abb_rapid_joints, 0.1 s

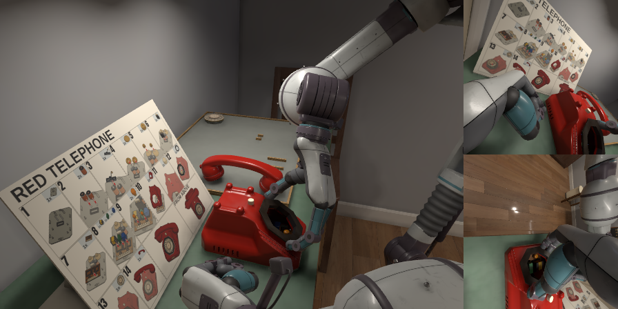R joints 57 25 -58 109 39 -82 -42, 627 31 81, 46 -30 -83, -5 93 -37, 99, tips 21 -2 153, 30 118 154, 6 118 154. L joints 61 24 -41 49 113 -71 -15, 773 87 47, -52 -74 -41, -84 54 8, 0, tips 29 -53 100, 26 -59 153, 8 -54 93. Torso joints 523. Base. Camera 924 523 503, -31 -84 -44, -94 34 1
T_ROB_R: MoveAbsJ [57.5,24.5,-58.3,109.0,39.2,-81.7,-42.0], vmax, fine, tool0;
T_ROB_R: g_MoveTo 99.4;
T_ROB_R: Set_thumb [21.1,-1.8,153.2];
T_ROB_R: Set_index [29.7,117.8,154.2];
T_ROB_R: Set_middle [5.9,118.1,154.0];
T_ROB_L: MoveAbsJ [60.5,23.8,-41.0,49.4,112.9,-70.9,-14.6], vmax, fine, tool0;
T_ROB_L: g_MoveTo 0.0;
T_ROB_L: Set_thumb [29.5,-53.5,100.2];
T_ROB_L: Set_index [26.1,-58.9,153.3];
T_ROB_L: Set_middle [8.4,-54.0,93.3];
Set_torso [523.4];
Set_base [0.0,0.0,0.0];

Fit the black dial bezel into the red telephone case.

T_ROB_R: MoveAbsJ [57.4,24.5,-58.3,108.8,39.2,-81.6,-42.1], vmax, fine, tool0;
T_ROB_R: g_MoveTo 101.0;
T_ROB_R: Set_thumb [21.1,-2.7,153.3];
T_ROB_R: Set_index [29.6,118.6,154.2];
T_ROB_R: Set_middle [6.0,119.1,154.1];
T_ROB_L: MoveAbsJ [60.6,23.7,-41.0,49.3,112.9,-71.0,-14.6], vmax, fine, tool0;
T_ROB_L: Set_thumb [29.6,-55.1,100.1];
T_ROB_L: Set_index [25.5,-59.8,153.6];
T_ROB_L: Set_middle [8.3,-54.0,93.2];
Set_base [0.2,0.0,0.0];
